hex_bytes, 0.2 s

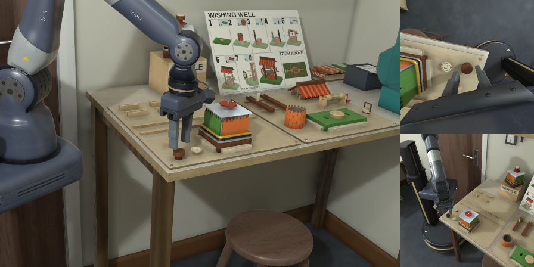R -16 458 1026, -1 100 0, -53 0 -85, 40. Base. Camera 507, 3 39 92, 100 -7 0

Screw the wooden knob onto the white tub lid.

806802869800800800A32800800800
